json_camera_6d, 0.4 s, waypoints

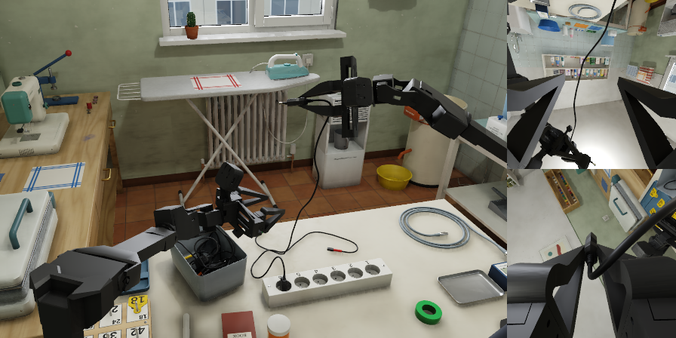R 100 -134 830, -92 1 40, 4 100 7, 13. L 41 78 931, 83 -14 54, -55 -40 73, 64. Camera 789, 1 -87 -48
{"right": {"position": [0.100, -0.134, 0.830], "rotation": [0.394, -0.075, 0.916, 0.038, 0.997, 0.065], "gripper": 0.013}, "left": {"position": [0.041, 0.078, 0.931], "rotation": [-0.113, 0.905, 0.411, -0.549, -0.402, 0.733], "gripper": 0.064}}

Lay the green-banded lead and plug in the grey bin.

{"right": {"position": [0.100, -0.134, 0.830], "rotation": [0.394, -0.075, 0.916, 0.039, 0.997, 0.065], "gripper": 0.003}, "left": {"position": [0.113, 0.081, 0.981], "rotation": [-0.121, 0.903, 0.412, -0.480, -0.417, 0.772], "gripper": 0.050}}
